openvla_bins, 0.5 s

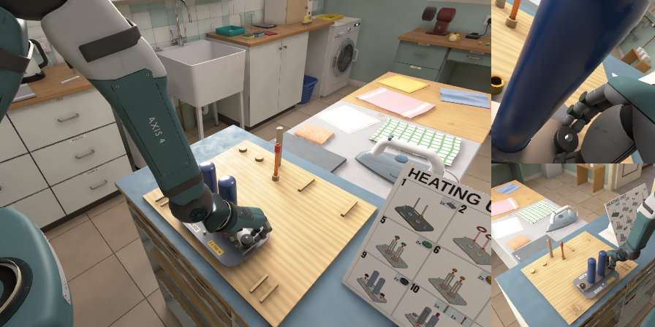R 3 179 655, -2 72 69, 94 -22 26, 33, tips 10 21 124, 24 67 125, 6 70 125. Base. Camera 592, -2 -80 -60

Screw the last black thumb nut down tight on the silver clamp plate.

128 127 128 88 91 72 72 131 133 128 128 123 128 128 123 128 128 128 128
